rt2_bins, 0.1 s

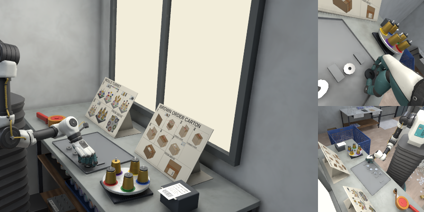R 275 -391 7, 0 0 -100, 7 -100 0, 17, tips 17 24 107, 17 68 108, 6 44 66, -10 40 59, -21 40 54. Base. Camera -783 -1461 827, 80 51 -31, 56 -83 7

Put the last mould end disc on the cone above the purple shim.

0 128 128 136 128 128 128 249 128 128 128 128 128 128 128 128 128 128 128 128 128 128 128 128 128 128
